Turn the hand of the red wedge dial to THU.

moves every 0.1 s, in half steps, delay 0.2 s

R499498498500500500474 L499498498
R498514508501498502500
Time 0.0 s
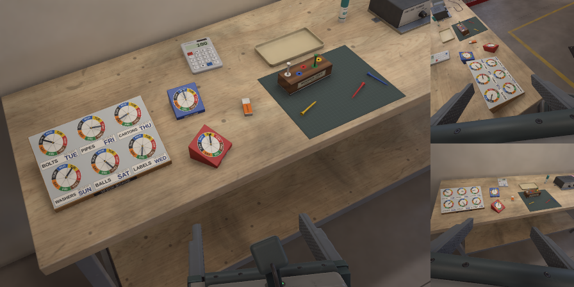C549 R504623321490556582599504510128e521658223 L375639404575566501502499400128e265649376

R497540525503494505460
R498568549504490507475
R498584565505488508465
R500592575505486508500
R502592582505486508475
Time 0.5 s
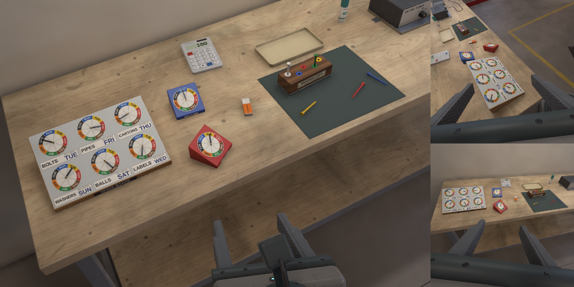C549 R504632328484554582599508515051e516666225 L375639404575566501502499400128e265649376

R502590586504486507500
R501586589504486507474
R502584593503486505500
R501580596501486506500
R501576599500486504500
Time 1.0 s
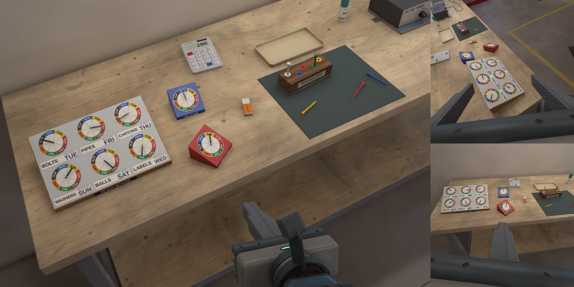C549 R504652347471550581596513526000e510677232 L375639404575566501502499400128e265649376

R497574601499486506500
R496570602498488504500e496518588
R492570604498488504500e494518596
R490566605497488502500e493514601
R487564607494488501500e492508607
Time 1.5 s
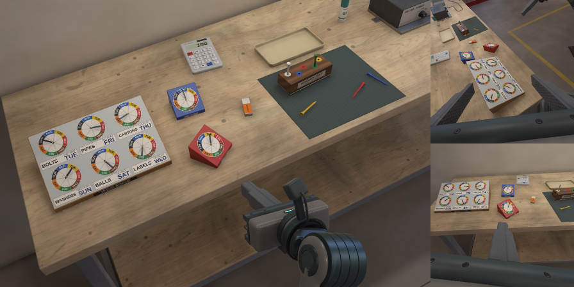C549 R504669370460550577591518537000e510681249 L375639404575566501502499400128e265649376

R483562608494488501500
R475560608493488500500
R472556602493488500500
R470552595493490500500
R469544583491492501500
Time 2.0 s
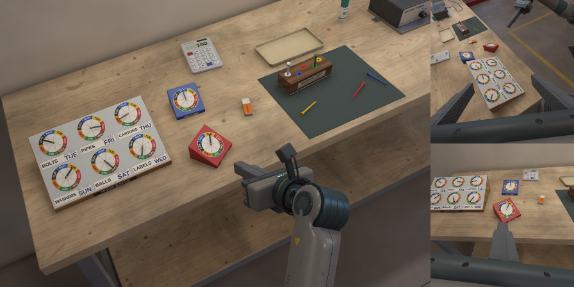C549 R500684393451553570587521545000e507681272 L375639404575566501502499400128e265649376

R470536569493494500500 L498498497
R478522547494496499500
R487510525
hold
hold
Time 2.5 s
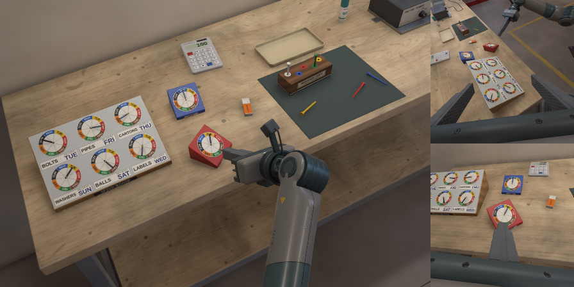C549 R494691407447556564584524548000e504680287 L374639404575566500502499400128e265649376

hold
hold
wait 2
R500496496
hold
hold
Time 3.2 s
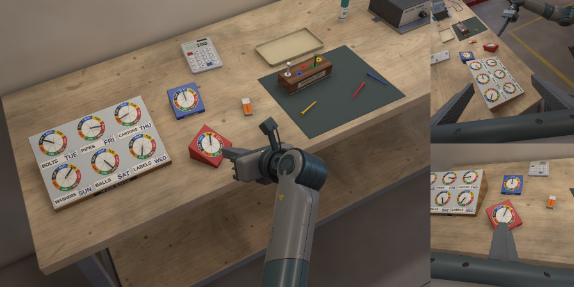C549 R494691408448556564584524548000e504680287 L374639404575566500502499400128e265649376

hold
R498498501
R487494517
R475488535e483496544
R462486552e476494560
R456486561e472492565
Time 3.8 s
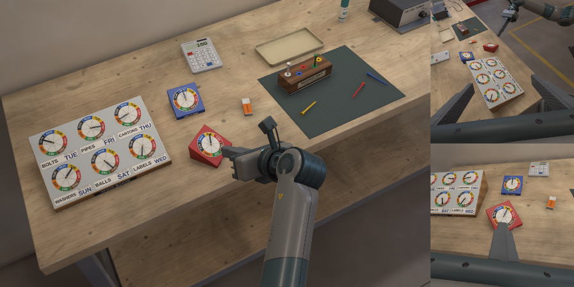C549 R493691410448556564584524548000e503679290 L374639404575566501502499400128e265649376

R454490562e474490564
R455496559e472492560
R458506553
R464514544
R473520529
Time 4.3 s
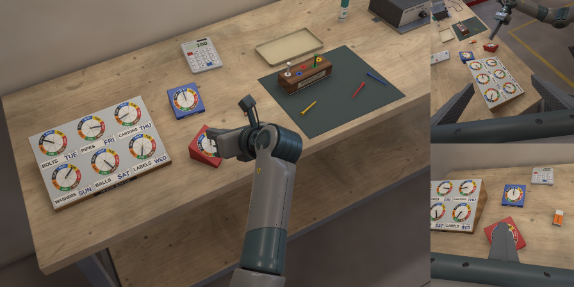C549 R483690423447556564584524548000e497678302 L374639404575566500502499400128e265649376

R483522518
R497520511
R510516508
R523510507
R529510505
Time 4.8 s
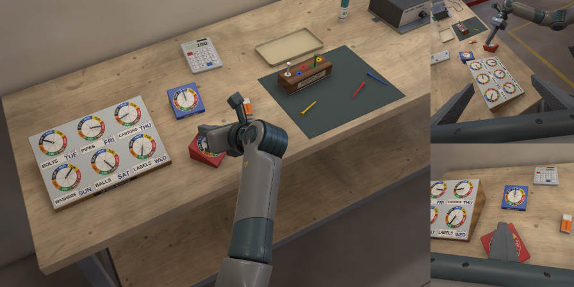C549 R480694429448556564584524548000e494678306 L374639404575566500502499400128e265649376

R533508503
R532510499
R531510493
R529512489
R523510481
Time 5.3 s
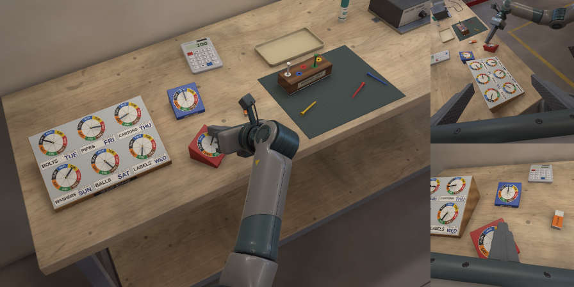C549 R487697429448556564584524548000e496676307 L374639404575566500502499400128e265649376

R516510476
R509508473
R504504476
R501502483
hold
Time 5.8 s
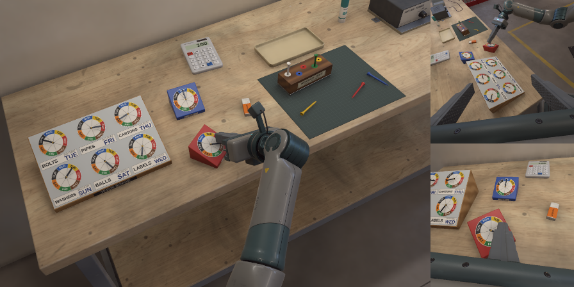C549 R490699425448556564584524548000e497677302 L374639404575566500502499400128e265649376

hold
hold
R508484497
R520468494e507486512
R536448482
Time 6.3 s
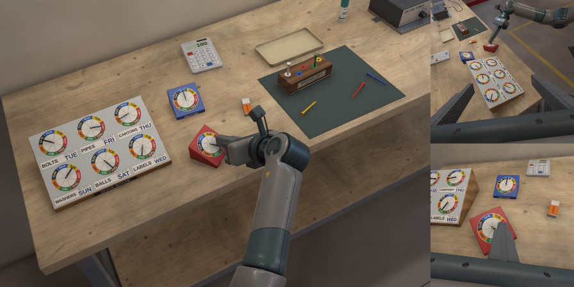C549 R490699424448556564584524548000e498678302 L374639404575566500502499400128e265649376

R546434469500498500540
R558424449500500500540
R563420435500500500540
R559422425500500500540
R550430426500498500540
